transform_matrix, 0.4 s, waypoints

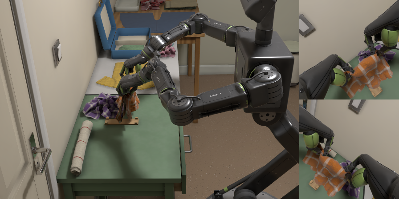R 576 -196 956, 20 17 -96, 96 17 23, 0, tips 16 41 121, 25 51 126, 7 61 122, -10 43 56, -22 41 51. L 578 -75 951, 19 -16 -97, -96 17 -22, 0, tips 12 -45 122, 26 -51 126, 5 -61 122, -10 -43 56, -22 -42 51. Base. Camera 398 1498 1828, 4 -87 -50, -100 -3 -3
right matrix: -0.207 0.958 0.200 0.576 0.969 0.173 0.174 -0.196 0.132 0.230 -0.964 0.956; gripper: 0.000; thumb: 0.016 0.041 0.121; index: 0.025 0.051 0.126; middle: 0.007 0.061 0.122; ring: -0.010 0.043 0.056; little: -0.022 0.041 0.051
left matrix: -0.197 -0.961 0.194 0.578 -0.972 0.167 -0.164 -0.075 0.125 -0.221 -0.967 0.951; gripper: 0.000; thumb: 0.012 -0.045 0.122; index: 0.026 -0.051 0.126; middle: 0.005 -0.061 0.122; ring: -0.010 -0.043 0.056; little: -0.022 -0.042 0.051
base: 0.000 0.000 0.000

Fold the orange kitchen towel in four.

right matrix: -0.216 0.940 0.263 0.595 0.969 0.174 0.176 -0.281 0.120 0.293 -0.948 0.948; thumb: 0.021 0.071 0.104; index: 0.017 0.028 0.114; middle: 0.006 0.052 0.117; little: -0.021 0.041 0.051
left matrix: -0.205 -0.944 0.260 0.597 -0.972 0.166 -0.164 -0.158 0.112 -0.286 -0.952 0.941; thumb: 0.021 -0.078 0.102; index: 0.016 -0.027 0.114; middle: 0.005 -0.051 0.117; little: -0.021 -0.041 0.051
